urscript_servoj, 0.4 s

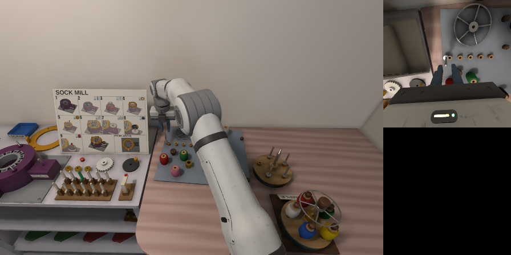R joints -25 54 60 0 66 25, 693 299 115, 0 -1 -100, 0 -100 1, 21. Torso joints 481. Base. Camera 9 153 721, 76 2 -65, 3 -100 0
servoj([-0.4426, 0.9479, 1.0395, -0.0045, 1.1589, 0.4402])
rq_move(206)
set_torso([0.481])
set_base([0.000, 0.000, 0.0000])

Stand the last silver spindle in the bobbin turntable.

servoj([-0.4445, 0.9535, 1.0303, -0.0021, 1.1604, 0.4405])
